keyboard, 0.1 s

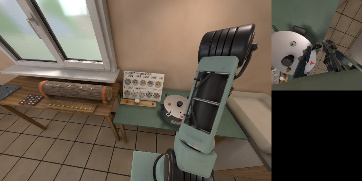R 454 614 345, 0 100 0, 46 0 -89, 51. Base. Camera 797, 0 71 70, 100 0 0

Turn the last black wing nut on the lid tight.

> q1
